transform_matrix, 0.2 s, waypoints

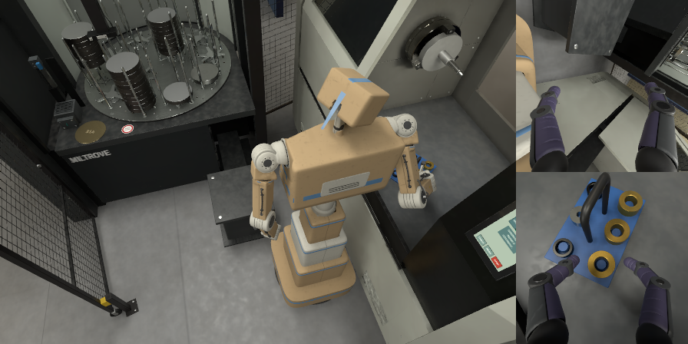R 49 -544 921, 47 -37 -80, -62 -78 0, 68, tips 0 -43 146, 0 42 147. L 146 267 776, 79 -12 -60, 59 40 70, 126, tips 0 75 146, 0 -74 147. Base. Camera -732 432 2433, 57 -9 -82, -24 -97 -6
right matrix: 0.627 -0.621 0.471 0.049 -0.496 -0.784 -0.374 -0.544 0.601 0.001 -0.799 0.921; gripper: 0.068; thumb: 0.000 -0.043 0.146; index: 0.000 0.042 0.147
left matrix: -0.154 0.593 0.791 0.146 0.909 0.399 -0.122 0.267 -0.387 0.700 -0.600 0.776; gripper: 0.126; thumb: 0.000 0.075 0.146; index: 0.000 -0.074 0.147
base: 0.000 0.000 0.000

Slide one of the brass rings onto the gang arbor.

right matrix: 0.627 -0.621 0.470 0.049 -0.496 -0.784 -0.374 -0.545 0.601 0.001 -0.799 0.908
left matrix: -0.154 0.593 0.790 0.146 0.910 0.398 -0.121 0.267 -0.386 0.700 -0.601 0.776
